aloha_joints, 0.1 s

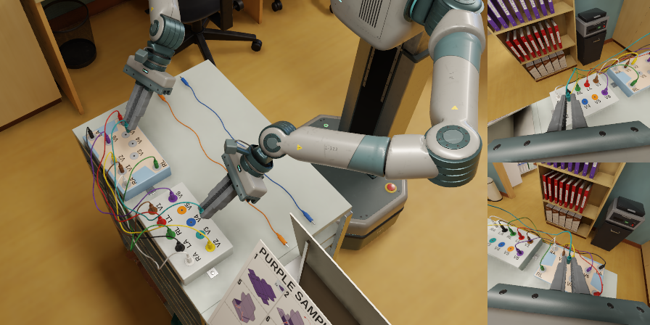R joints 93 34 -103 97 52 -54 63, 797 -127 170, 66 17 -73, 28 -96 3, 11. L joints 95 43 -106 102 53 -50 59, 781 209 173, 66 -17 -73, -27 -96 -3, 11. Torso joints 740. Base. Camera 1055 734 1241, -33 -45 -83, -81 59 0
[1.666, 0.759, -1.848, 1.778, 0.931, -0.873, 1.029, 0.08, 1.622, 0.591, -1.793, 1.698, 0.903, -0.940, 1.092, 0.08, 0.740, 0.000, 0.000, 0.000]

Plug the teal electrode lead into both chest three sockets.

[1.567, 0.729, -1.886, 1.737, 0.752, -0.789, 1.179, 0.00, 1.511, 0.564, -1.806, 1.652, 0.737, -0.874, 1.210, 0.00, 0.740, 0.000, 0.000, 0.000]
